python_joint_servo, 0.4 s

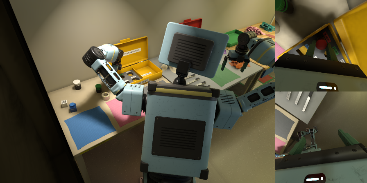R joints 37 130 32 108 139 -102 35, 359 -346 1111, 0 0 -100, 0 -100 0, 110. L joints 7 133 14 103 116 -67 110, 498 443 868, 1 14 -99, 100 -9 -1, 35. Torso joints 270. Base. Camera -641 172 1742, 74 5 -67, 10 -99 4
right.servo_j([0.647, 2.262, 0.557, 1.884, 2.429, -1.786, 0.608])
right.gripper.move(0.110)
left.servo_j([0.118, 2.315, 0.238, 1.799, 2.027, -1.163, 1.912])
left.gripper.move(0.035)
torso.move(0.270)
base.move(0.000, 0.000, 0.000)

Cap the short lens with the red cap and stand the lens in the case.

right.servo_j([0.645, 2.264, 0.558, 1.883, 2.429, -1.785, 0.608])
left.servo_j([0.100, 2.313, 0.235, 1.802, 2.015, -1.142, 1.920])
left.gripper.move(0.000)
